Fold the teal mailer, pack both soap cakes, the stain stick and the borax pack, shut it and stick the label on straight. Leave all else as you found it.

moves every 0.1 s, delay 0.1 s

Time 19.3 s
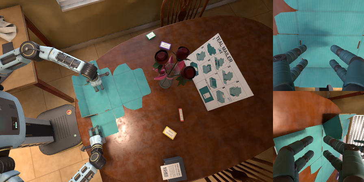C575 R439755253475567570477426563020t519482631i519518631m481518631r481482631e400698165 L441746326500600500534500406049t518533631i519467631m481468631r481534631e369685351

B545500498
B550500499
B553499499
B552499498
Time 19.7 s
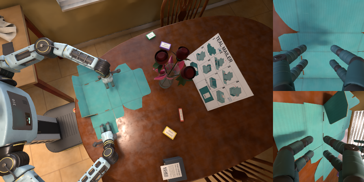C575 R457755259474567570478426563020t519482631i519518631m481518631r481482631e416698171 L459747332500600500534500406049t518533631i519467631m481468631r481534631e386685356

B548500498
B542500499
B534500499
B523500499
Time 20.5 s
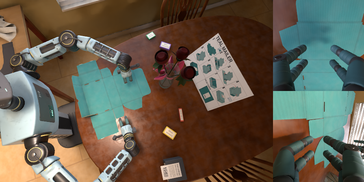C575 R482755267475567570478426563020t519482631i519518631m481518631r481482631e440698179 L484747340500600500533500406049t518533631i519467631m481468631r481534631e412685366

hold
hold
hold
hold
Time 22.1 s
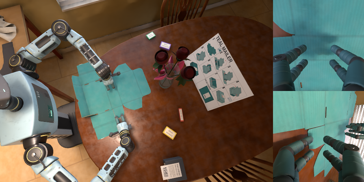C575 R475764272474565571477424561020t519482631i519518631m481518631r481482631e441701180 L454764332501600500534500406049t518533631i519467631m481468631r481533631e401688383

R499512501 L498519500
R499512501 L499515500
R499508501 L499510500
R499505501
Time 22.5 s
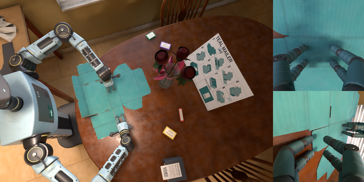C575 R475767273474565571477424561020t519482631i519518631m481518631r481482631e442702181 L454770332500600500534500406049t518533631i519467631m481467631r481533631e401690382

L499508501t500501500
Rr500499500
hold
Rr500498500
R498501503t500497501r500497501 Lr500500501
R497501507 L499509501
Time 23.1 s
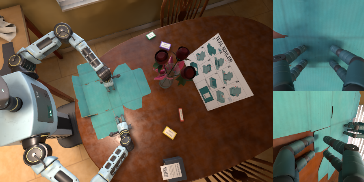C575 R475768272474566571477424561018t519484630i519518631m481518631r481484630e442703181 L454770332500600500534500406050t518532631i519467631m481467631r481533631e401691382

R495501510r500496501 Lt500502501
R495501511t500496501
R496500509r500496501 Lm500500501
R498497506502500501500
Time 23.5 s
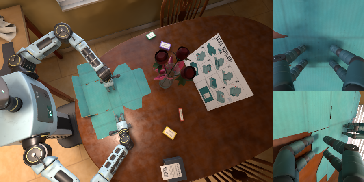C575 R474768274474566571477425562018t519483630i519518631m481518631r481483630e442703182 L454770332500600500534500406050t518532631i519467631m481467631r481533631e401691382

R498495505504500502500t500497501r500497501
R499493503506500502500t500498501r500498501 Lt500503500
R499491503507500502500t500502500i500497499m500496499r500504499 Lr500501501
R499489503506500502500t500508498i500492498m500491497r500511497 Lt500504500i500501500
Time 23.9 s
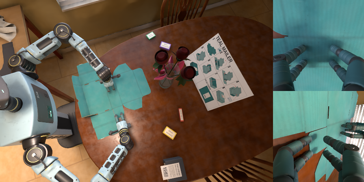C575 R474767275474563573478423560024t519478632i519518631m481518631r481478632e442703182 L454770332500600500534500406050t518532631i519466631m481467631r481532631e401691382

R498487504505500502500
R497485506504500502500
R496483510t500506498i500496498r500509497e501494500
R495482513t500505499m500497499r500508498 Li500502500m500501501r500502501
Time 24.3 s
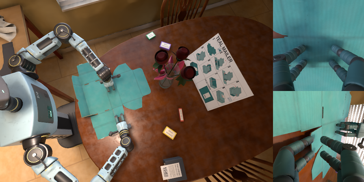C575 R474763275473559576480419555011t519484630i519511629m481510629r481484630e441703180 L454770332500600500534500406052t518534631i519466631m481466631r481532631e401691382

R494481516t500501500i500501500m500501500r500504499 Lt500501501
R493481518t500498501i500503501m500503501r500500501 Lt501500501m500502501
R492481522t500496502i500504502m500505502r500497502
R490483526t500495502i500504502r500496502 Li500502500r500502501
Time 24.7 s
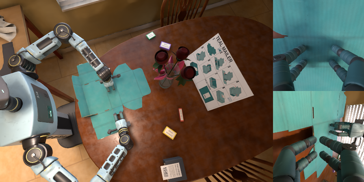C575 R473757279472558577480418554005t519489628i519510628m481510628r481490628e442701181 L454770332500600500534500406052t519535631i519466631m481466631r481532631e401691382

R489486530i500504501m500504501r500495501 Lt500499500
R487490534499500500500t500495502i500503501m500503501r500495501 Lr500503501
R487495536498500499500e514495518
R486501537496500498500i500502501r500495502e516494522 Lt500498500e502501498
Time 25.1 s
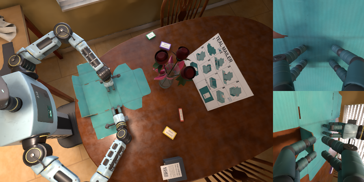C575 R469751287472558577480418554010t519488629i519514630m481514630r481489629e444700184 L454770332500600500534500406051t519535631i519467631m481467631r481532631e401691382

R486508537495500498500m500501500e517495526
R487514536493500497500e517494528 Li500501501
R488520532492500497500m500501500e517493531 Lt500497500
R490523529490500496500e516493533
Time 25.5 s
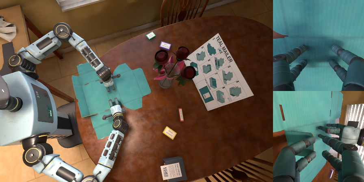C575 R465753299473563573479422559014t519486630i519516631m481516630r481487630e450698192 L454770332500600500534500406051t519535631i519467631m481467631r481533631e402690382

R492520521491500497500
R495513513t500499500 Lt500497499m500502500
Lr500504500
Ri500501500 Lt500498500
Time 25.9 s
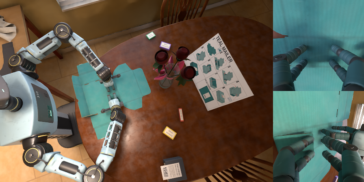C575 R462760306475570567476429566017t519483631i519516631m481516630r481484631e454696201 L454770332500600500534500406049t519533631i519468631m481467631r481533631e402690381

L499510500t500501500
Li500499500r500503501
hold
Rr500499500 Lt500502500
R501501501 Li500499500
Lt500502501
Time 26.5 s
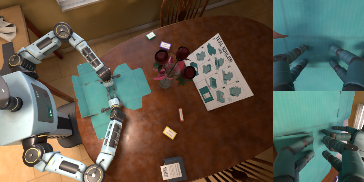C575 R462760307476571566476429566018t519483631i519517631m481516630r481484631e454696201 L454770332500600500534500406048t519532631i519468631m481467631r481533631e402690381

hold
Li500498501
hold
Lm500501501
hold
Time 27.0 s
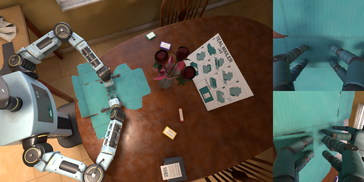C575 R462760307476571566476429566018t519483631i519517631m481516630r481484631e454696202 L454770332500600500534500406049t519532631i519468631m481467631r481533631e402690382

R500502501
R499510504 Lt500502500
R498517507
R497516507 Li500497500
R499507502 Lt500503501
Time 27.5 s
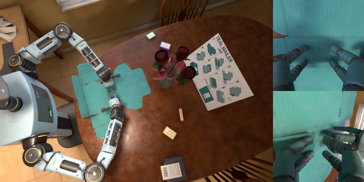C575 R462763308475571566476429566018t519483630i519517631m481516630r481483631e455698203 L454770332500600500534500406049t519533631i519468631m481467631r481533631e402690381

R503486491
R508468479e493483478 Li500497501r500503502
R513462467
R515466460 Lm500501501
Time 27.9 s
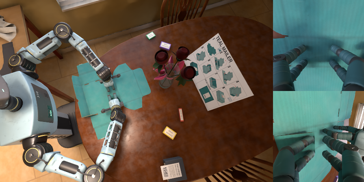C575 R463759305476571567476429566018t519483630i519517631m481516630r481483631e454697201 L454770332500600500534500406051t519533631i519466631m481467631r481533631e402690382

R515472457500500500500 Lr500503501
R515476459499501500500t500499501i500501500m500502501r500499501 L498506501499500500500
R511480473493504498500 L493487507493500498500
R506483489487507497500r500499500 L485466514487500495500t500501500
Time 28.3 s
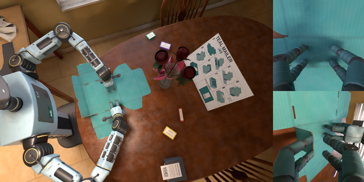C575 R468749291477571567476429567019t519483631i519517631m481517631r481483631e448693189 L454770332500600499534499406052t519534632i519467631m481467631r481533632e401690382

R500484503482510495500e506471514 L471455530482500493500t500499499i500499500r500500499
R494484510480510493500 L456458543480500492500t500498499i500501499m500499499r500498499
R488487513479508491500 L446468552479500492500
R484491515479506489500 L443475554479500492500
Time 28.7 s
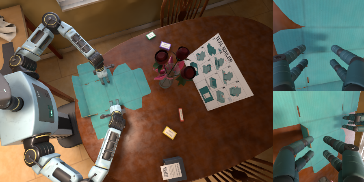C575 R469744291487584553480445581020t519482631i519518631m481518631r481482631e448686190 L445757342508598480533478408052t519534631i519466631m481468631r481534632e384688395

R477495518479502488500 L442480548476500492500i500501500
R471497520480499486500 L442485540473500491500
R466498521481496486500e506466554 L444490528469501490500
R464500522481495485500 L447495519468501489500
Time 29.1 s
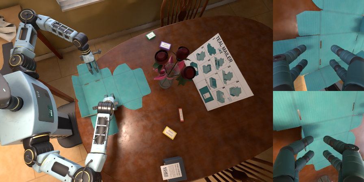C575 R462743297501595532476469592020t519482631i519518631m481518631r481482631e452675203 L426751356517587454530451418051t519533631i519467631m481467631r481534631e348693405

R464504522482495485500 L450498512467501488500
R465511521483495486500 L452499510466500488500e444509478
R473525516487496490500 L453500509466500488500
R483536509492497494500 L456500508468500488500
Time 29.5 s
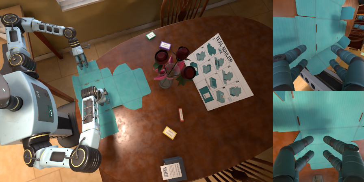C575 R450745304516598512467494594020t519482631i519518631m481518631r481482631e452665223 L410750361527561425521421443050t519533631i519467631m481467631r481534631e323696400

R492532503496499497500 L468499504477500491500
L483499501487500495500
R499506499
hold
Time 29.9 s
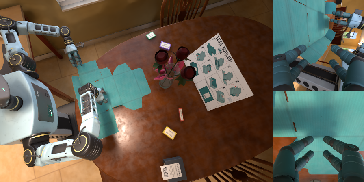C575 R448754305520598507466501594020t519482631i519518631m481518631r481482631e452666234 L400749362532538413513407464050t519533631i519467631m481467631r481533631e314698395

hold
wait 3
R499499498 L500499498
R499499497e498496500
L500499498
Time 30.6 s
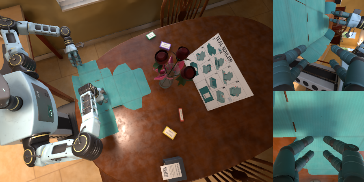C575 R448754305520598507466500594020t519482631i519518631m481518631r481482631e452667234 L400749362532537413513407465050t519533631i519467631m481467631r481533631e314698395

hold
hold
hold
R499523500t500489500i500511500m500511500r500489500 L480498489t500488500i500512500m500512500r500488500
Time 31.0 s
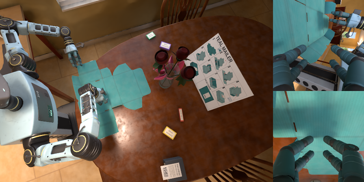C575 R448754305520598507466500594020t519482631i519518631m481518631r481482631e452665234 L400749362532537413513407465050t519533631i519467631m481467631r481533631e314698395

R499543500501500501500t500485500i500515500m500515500r500485500 L459497479
R498547499 L443499471t500488500i500512500m500512500r500487500e450496459
R498534498 L438502469t500496499i500506499m500506499r500493498
R499522498 L437510469t500486495i500521492m500521493r500478492
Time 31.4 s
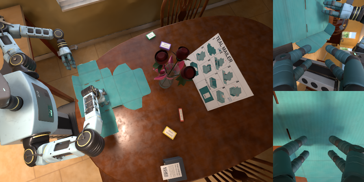C575 R447766305519598507466500594046t519468632i519531631m481531631r481469631e453671238 L388749356532537413513407465027t519521631i519478631m481478631r481522631e304697388

R499516499 L443517471t500496499i500507498m500506498r500493498
R499511500 L471525474t500488496i500519493m500518493r500481493e488496486
Re500502505 L505530480t500502502i500499502m500499502r500501502e511510514
L534526490t500505503i500491504m500492504r500509504e527518535
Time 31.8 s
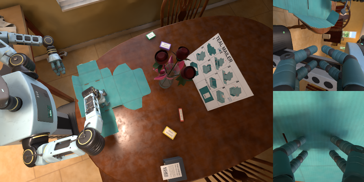C575 R447769305519598507466500594049t518467631i519532631m481533631r481467631e454674239 L372754346533537413512407465002t519511628i519493627m481492627r481507627e293693374

L548518500e539518543
Ri500502501 L554509502i500491503e544514542
L557503498t500501500
L557500491e553501538
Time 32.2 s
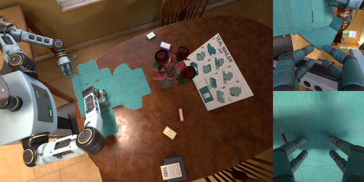C575 R447769305519598506466500594050t518466631i519531630m481533631r481467631e454673240 L387761345531537412512407466019t519518631i519483631m481483631r481517631e304699387

Ri500503501 L556499484e560495536
Rt501502501 L555499477e562493531
Ri500504502 L551499471e560496524
L541496462e550499516
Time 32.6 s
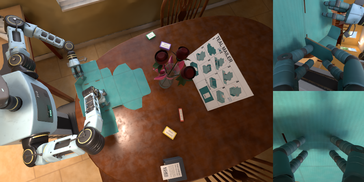C575 R447769305519598506466500594050t518466631i519531630m481533631r481467631e454673240 L405760341530538412513407465029t519525633i519480631m481482631r481513629e323699399

Rt502503501i500505502 L528493453t499492497i500507498m500505498r500503502e536502509
L508495449t499489496i500511496m500510496r500504503e520504503
Ri500506501 L494498454t500497500i500501500m500499500r500512505e508506500
R500509499501501499500t501503500i500505501 L489501470
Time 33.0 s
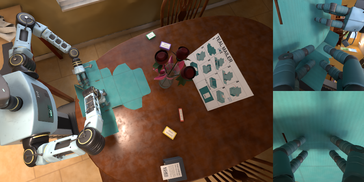C575 R447769305518598507465500594050t519467631i519533631m481533631r481467631e454673239 L413759326531538413513407464014t518516630i519486629m481487629r481510628e337699404

L494500487t500502501m500493502
L504498508m500494502r500503501
L512497525
L510500537m500496501
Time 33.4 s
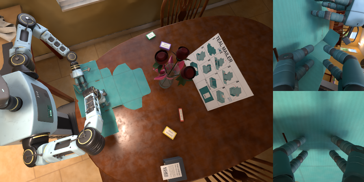C575 R447769305518598507465500594051t519467631i519534631m481533631r481467631e454673239 L412759323532537413513407465019t519518631i519483631m481482631r481518631e338700404

R502506500 L502505543
R513493503501501498500 L488506547502500501500
R529481508502501496500i500503502 L479503551504500501500m500501500
R550478515502501495500 L490500555507500503500m500502500
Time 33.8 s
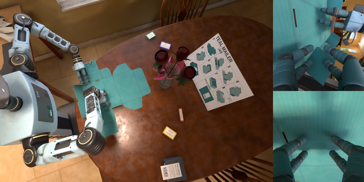C575 R449768306519598507466500594051t519468631i519536632m481533631r481467631e454673239 L412760338532538413513408464019t519518631i519483631m481479632r481518631e334699403

R562484518503500494500t499499500i500498500e501503501 L509498558510500504500
R567500519502500494500t499498500i500497499e502513509 L531498556513500505500m500502499
R564511518502500494500i500497499e502518514 L547500552514500505500
R544515513i500498499 L559502540515500505500
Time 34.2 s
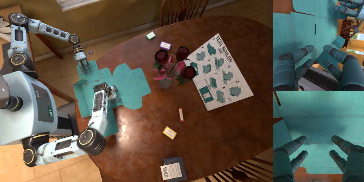C575 R469764312524597509466500594051t519468631i519535632m481533631r481467631e454674239 L415760357530549418517413454019t519518631i519483631m481481631r481518631e330697402

R523514506 L565505527515500505500
R507513501 L559505516513500504500e559500505
R500512499 L548505509510499503500
R499509498501500499500 L530507504507499502500
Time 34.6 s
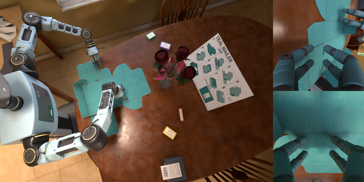C575 R478768315527596510466500594050t519467631i519533631m481533631r481467631e455679242 L434762367526562426521421442019t519518631i519483631m481482631r481518631e347698405

L516512500
R500509499 L506516498
L502516498
L501511498
